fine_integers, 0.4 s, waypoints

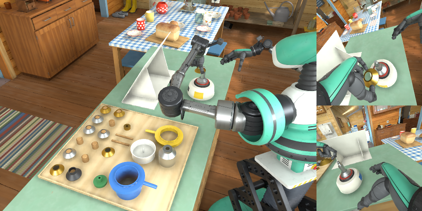R 612 -72 139, -28 71 -65, 92 39 4, 96, tips 15 -12 123, 21 106 124, 4 106 125, -13 107 122, -28 104 102. L 559 158 181, -13 -15 -98, -98 16 10, 32, tips 16 -14 110, 16 -77 108, 6 -46 63, -10 -43 56, -22 -42 51. Base. Camera -422 748 858, 73 -27 -63, -35 -94 0
61194,-7188,13870,-12897,-19831,-6353,9600,1499,-1200,12308,2109,10567,12423,397,10620,12530,-1253,10670,12162,-2813,10437,10222,55852,15849,18102,19134,-22371,502,3218,1576,-1417,11020,1618,-7717,10775,612,-4552,6284,-1009,-4319,5581,-2204,-4188,5068,0,0,0

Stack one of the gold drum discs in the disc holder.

61190,-7202,13876,-12893,-19826,-6354,9600,1493,-1193,12310,2113,10562,12425,393,10616,12531,-1256,10666,12164,-2815,10434,10224,59520,11320,17355,18502,-21778,-1131,1670,1568,-2134,10874,1716,-7023,10583,615,-4473,6348,-1021,-4344,5573,-2165,-4189,5060,0,0,2
